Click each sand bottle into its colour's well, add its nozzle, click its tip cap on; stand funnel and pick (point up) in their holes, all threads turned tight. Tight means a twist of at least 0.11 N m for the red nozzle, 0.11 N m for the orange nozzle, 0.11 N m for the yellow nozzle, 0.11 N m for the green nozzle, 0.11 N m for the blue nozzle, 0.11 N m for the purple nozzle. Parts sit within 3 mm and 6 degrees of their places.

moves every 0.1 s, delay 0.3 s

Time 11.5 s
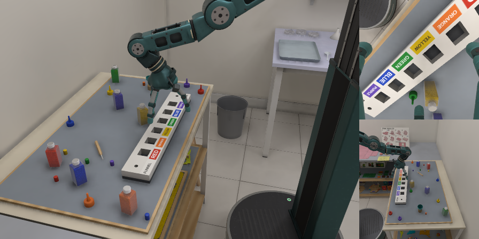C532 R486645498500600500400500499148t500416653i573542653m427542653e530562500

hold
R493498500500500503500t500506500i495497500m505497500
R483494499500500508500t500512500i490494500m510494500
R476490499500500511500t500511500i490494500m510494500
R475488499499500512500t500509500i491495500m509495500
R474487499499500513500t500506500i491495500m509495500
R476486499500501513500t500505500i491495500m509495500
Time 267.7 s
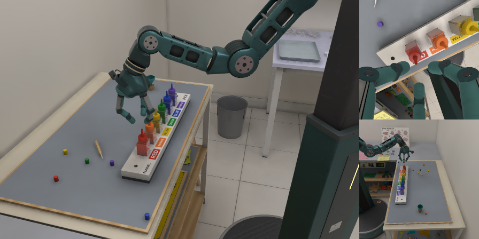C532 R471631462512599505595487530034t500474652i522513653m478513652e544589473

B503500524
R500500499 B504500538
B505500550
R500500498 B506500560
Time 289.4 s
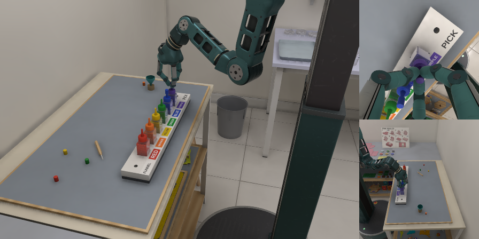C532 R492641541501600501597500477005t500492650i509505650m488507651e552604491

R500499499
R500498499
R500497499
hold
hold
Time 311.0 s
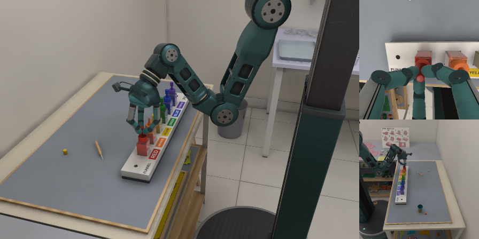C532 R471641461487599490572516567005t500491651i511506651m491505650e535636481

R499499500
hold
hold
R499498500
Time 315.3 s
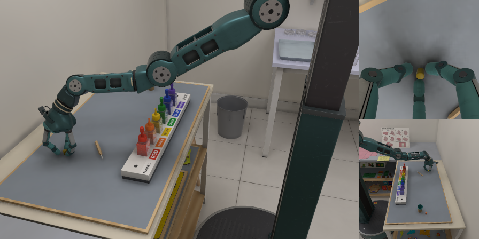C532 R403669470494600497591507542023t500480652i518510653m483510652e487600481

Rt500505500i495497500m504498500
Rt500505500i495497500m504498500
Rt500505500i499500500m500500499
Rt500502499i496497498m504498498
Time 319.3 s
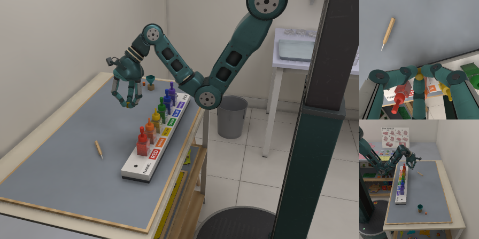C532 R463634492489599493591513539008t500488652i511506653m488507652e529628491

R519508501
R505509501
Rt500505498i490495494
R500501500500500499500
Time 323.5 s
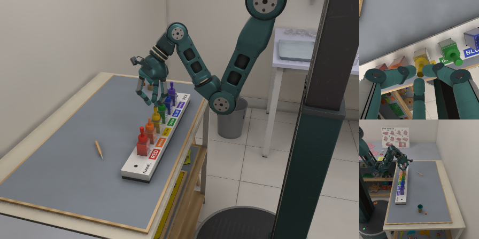C532 R472633500492600495595509530022t500481652i517510652m483510651e532629493

R467504562498521501500
R473505565499520501500
R478506567501519501500
R484507569501519502500
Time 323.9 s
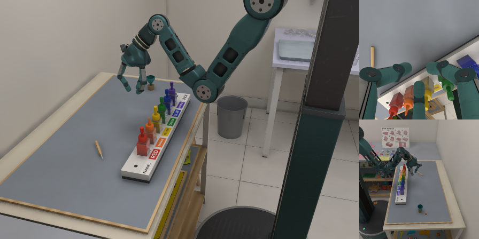C532 R457633520489599493599511504027t500478653i519511652m481511652e522622504

R489507570501519501500
R495508570502519501500
R500508571503519500500
R506510570503518500500
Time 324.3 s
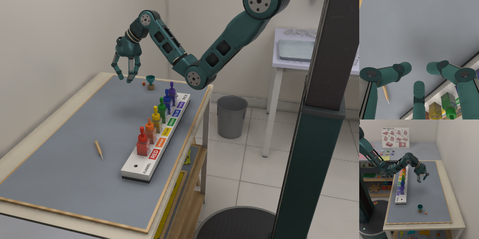C532 R449635548487599496597512478028t500478653i519511652m481511652e518615515

R511511569503517500500
R516515568503516500500
R519520563504515499500
R518534547503512499500
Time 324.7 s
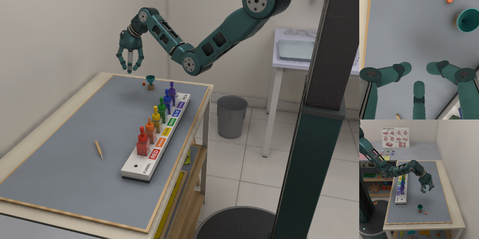C532 R449639577487599502588512454028t500478653i519511652m481511652e516607527

R513547529503507499500
R508547512502503500500
R503536503
R501520499501501500500
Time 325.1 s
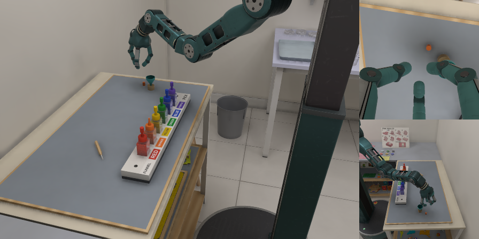C532 R456649599489599507578513438028t500478653i519511652m481511652e518602534

hold
hold
hold
R501511498t500502500i499499500m501499501
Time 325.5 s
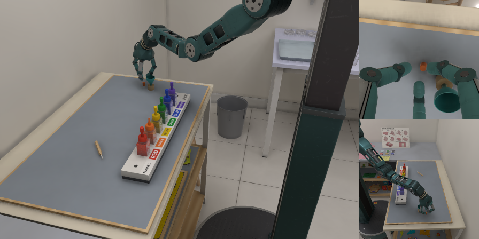C532 R457661601489599508576514437028t500478653i519511652m481511652e519603534

R501521497t500504498i496498498m503498499
R501521497t500502500i499499500m501499500
R500513499
Rt500499501
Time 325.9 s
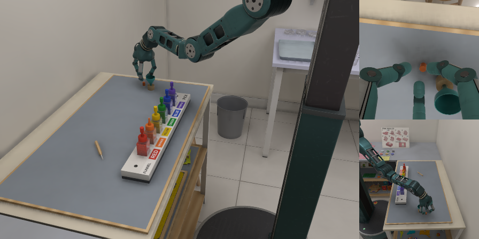C532 R458664601489599509576514437027t500479653i519511652m481511652e519603534

hold
hold
hold
R500501500t500503500i498499500m501499501
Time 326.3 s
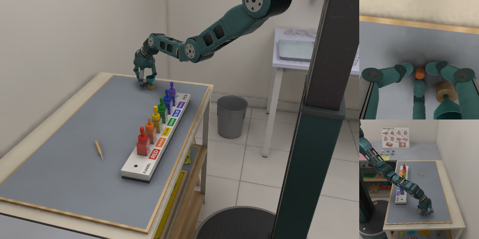C532 R458669600489599509576514437024t500480653i518510652m482510652e519603534

Rt500505500i496498500m503498501
R500501500t500505500i496498500m504498500
Rt500505500i496498500m505497500
Rt500505500i496497500m505497500
Rt500505500i496497500m505497500
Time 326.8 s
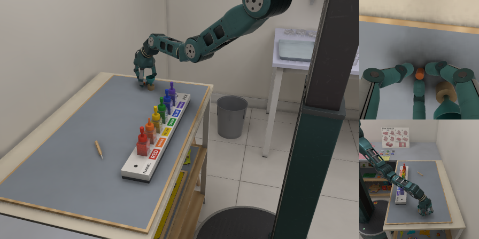C532 R458669600489599509576514437019t500483653i516509652m484509653e519603534

Rt500506500i495497500m505497500
R500499500t500502499i497498499m503498498
R500491500t500505497i493496496m508496496
R499481499500499500500t500507496i491495494m510494494
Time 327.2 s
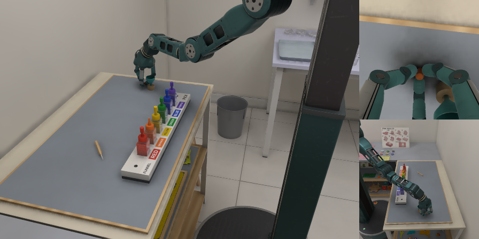C532 R458669600489599509576514437010t500488653i512507653m488507654e519603534

R495468493499498500500t500507496m509495495
R490462484499496501500
R482467469499492502500
R477479456498489502500
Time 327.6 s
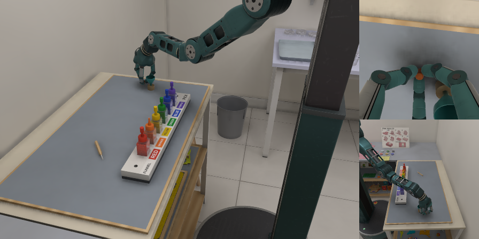C532 R457664600489599509577514438008t500489653i511506652m489507653e519604533

R476485449497487501500
R479487447497486501500
R483488446498485502500
R486488444498485502500
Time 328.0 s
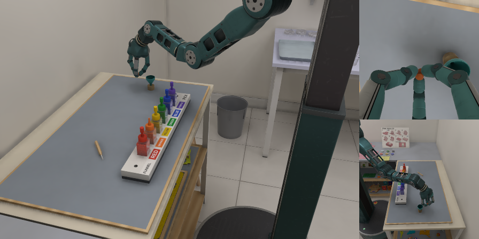C532 R448651583486599504585515449008t500489652i511506652m489506653e517609526

R490489444498485501500
R492489443498485501500
R496490443498485501500
R499489443498484501500
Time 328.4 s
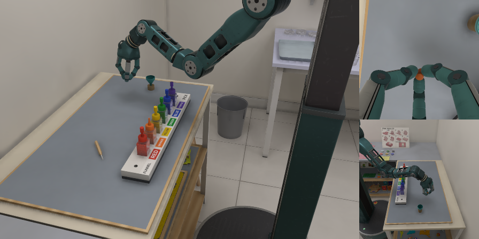C532 R443646563483599500592516465008t500489652i511506652m489506653e517614517

R504489443499483501500
R507490443499483501500
R511491443500483501500
R514490445500483500500
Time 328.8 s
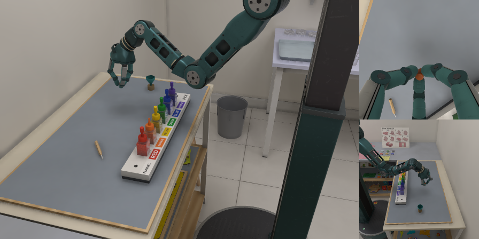C532 R442641537482598494598517489008t500489652i511506652m489506653e519619508

R518490446500483500500
R522491447500482500500
R526492449501481501500
R529491450502481501500
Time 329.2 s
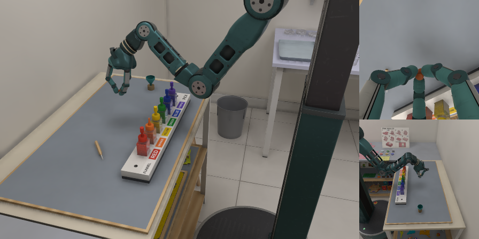C532 R447638516483598491598518511008t500489652i511506652m489506653e523624500

R533492453502481500500
R536492455503481500500
R538493458503481501500
R538496463503482501500
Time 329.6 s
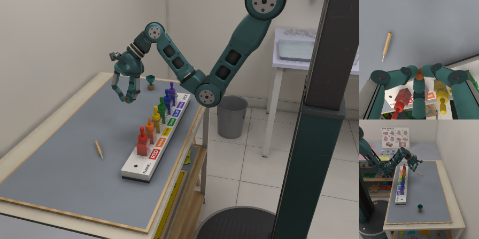C532 R458634495484598489591519536008t500489652i511506652m489506653e529628492

R528503476502487500500
R514509488501493500500
R504509496
hold
